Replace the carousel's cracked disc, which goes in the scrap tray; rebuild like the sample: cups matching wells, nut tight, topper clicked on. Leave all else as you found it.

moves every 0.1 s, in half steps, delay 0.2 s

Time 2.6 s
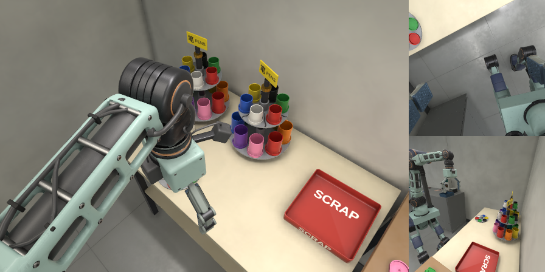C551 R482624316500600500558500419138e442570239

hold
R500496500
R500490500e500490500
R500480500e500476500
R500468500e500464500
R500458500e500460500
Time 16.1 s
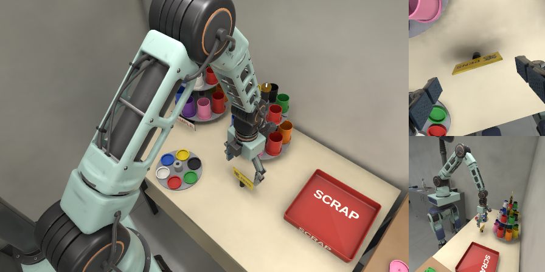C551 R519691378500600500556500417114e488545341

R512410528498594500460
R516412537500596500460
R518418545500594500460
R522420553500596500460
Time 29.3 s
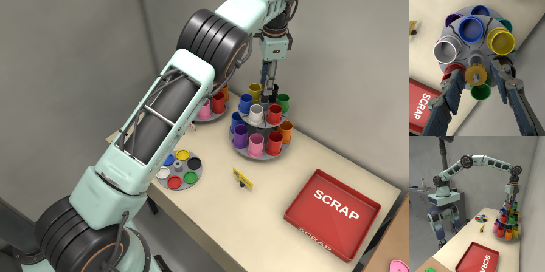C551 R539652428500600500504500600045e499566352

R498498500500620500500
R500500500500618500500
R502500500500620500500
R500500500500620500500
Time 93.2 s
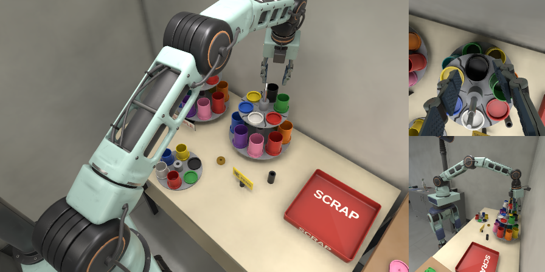C551 R548656440504598520598500479053e493568357

R498532498
R498540498
R498534500
R498526500500500500486
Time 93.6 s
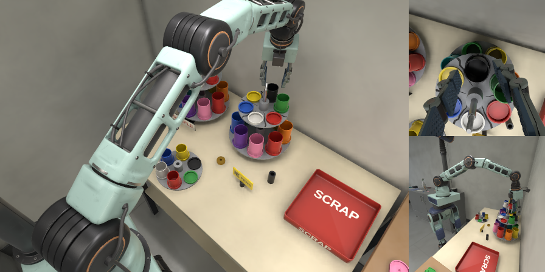C551 R547661439504598520598500479053e493569358

R500512500
R500506500
hold
hold
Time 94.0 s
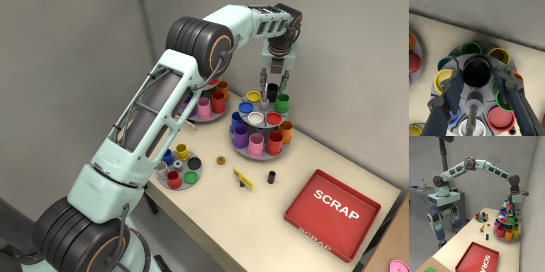C551 R547666440504598520598500479041e494571359

R500488500
R498476500
R491468506
R478472511500498500500
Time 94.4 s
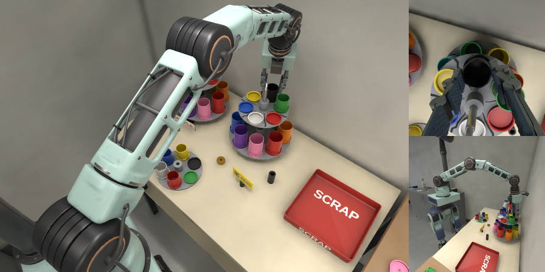C551 R547664440504598520598500478041e493570358

R450472513498490500500
R422472509498480500500
R404476490500468500500
R400484464500458500500
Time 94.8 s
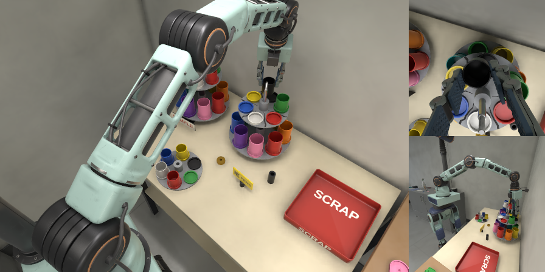C551 R542659441503598520598500482041e490566358

R401494442500452500500
R407504430500452500500
R414518423498454502500
R417528422498454502500
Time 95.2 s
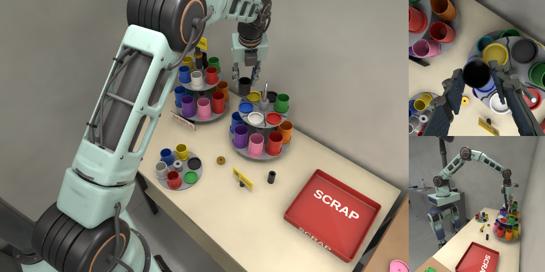C551 R520655435498598521599499511041e483550351

R422540425498452502500e493472469
R421550429498452502500e497484478
R422562435498452502500
R430568444498452500500
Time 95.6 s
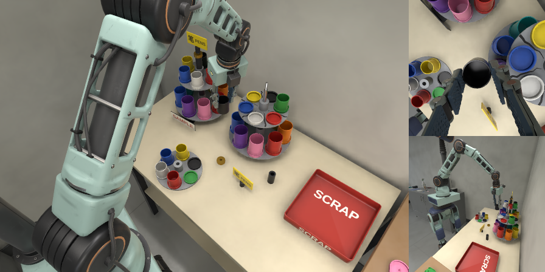C551 R502661418491598519589499545041e480540341

R434578451498452500500
R436588459498456500500
R448584468498466500500
R460574476500478502500
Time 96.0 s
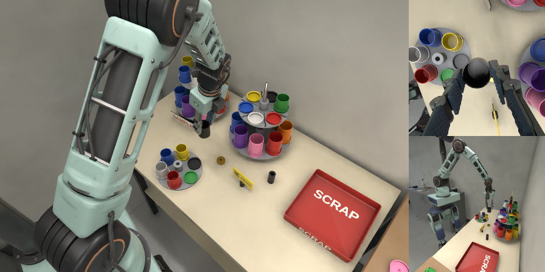C551 R485679404484598514564500577041e484543342

R474556483500488502500
R488532490500496500500
R493514495
R498504498
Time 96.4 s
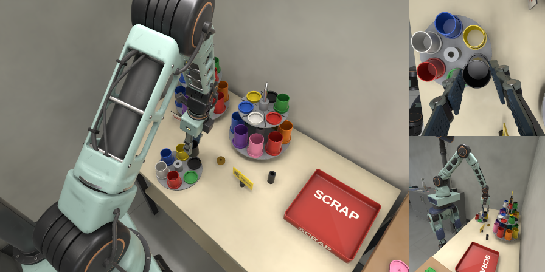C551 R477692400482598511552500585041e487549347

hold
hold
R500510500
R500522500
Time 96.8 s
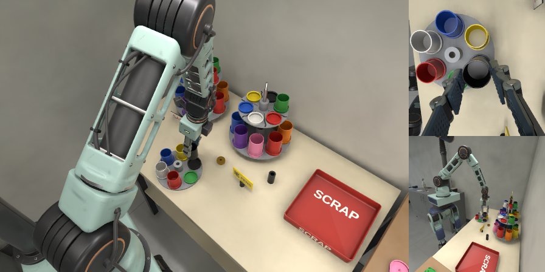C551 R477694399482598511552500586041e487550348

R502538500
R504548501
R504548501
R502536500
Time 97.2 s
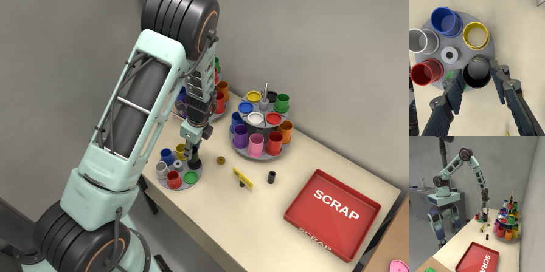C551 R477700399482598511552500586041e488553350

R500526498
R500518500500500500512
R500512500
hold
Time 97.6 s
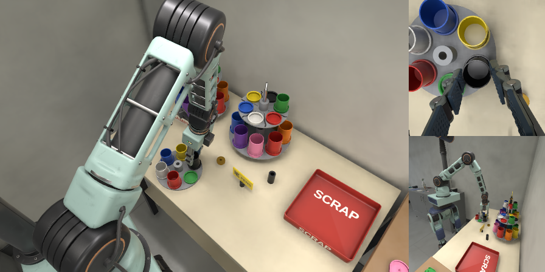C551 R477708399482598511552500586042e491561354

R500502500
hold
hold
hold
hold
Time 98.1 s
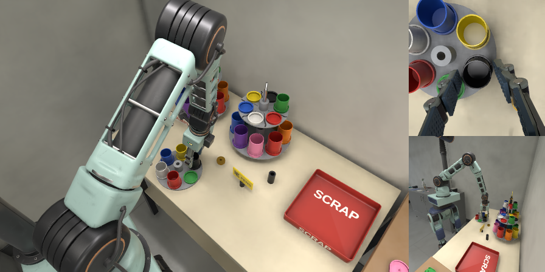C551 R477709400482598511552500586053e491561354

hold
R500486500
R500468500
R507444503
R518422508
R536408517e487444460
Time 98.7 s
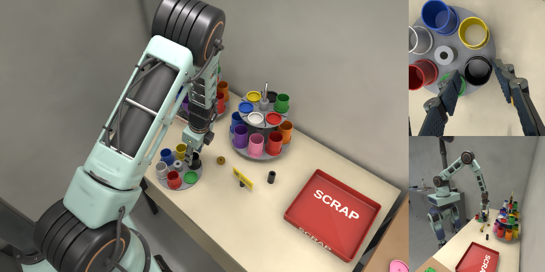C551 R478702400482598511552500586053e490556351

R553408525
R566408539500506500500
R569416546500516500500
R572420556498536498500
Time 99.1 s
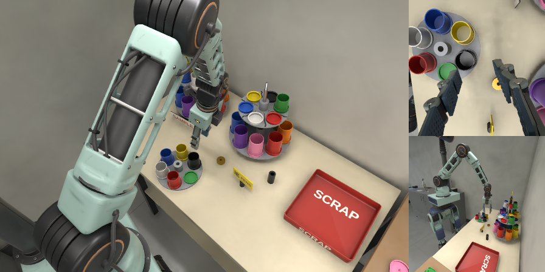C551 R488682405482598511553500585053e488546343

R570428558497554497500
R572430566497566497500
R570434569497572497500
R573438572495572497500
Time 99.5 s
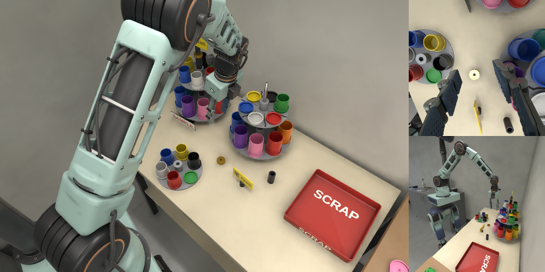C551 R502667416488598514576500565053e485544342

R573442574496572499500
R578448569498572498500
R589450562497574497500
R598460546496572499500
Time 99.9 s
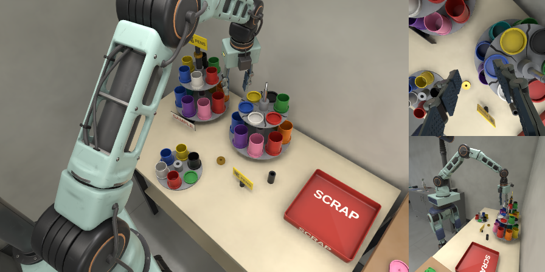C551 R520652433498599515600501510053e481550352

R605472522498570500500
R605494485498570498500
R599512456498568498500
R574532447498552500500
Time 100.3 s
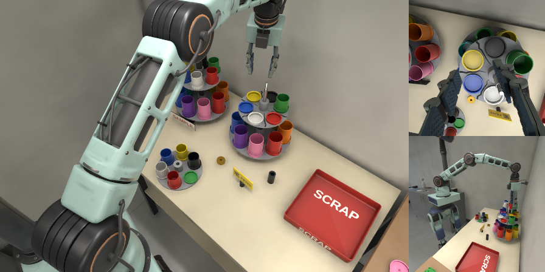C551 R541646437505599510590500457053e488565359

R556542447500536500500
R531542465500518500500
R511528485500506500500
R501516496
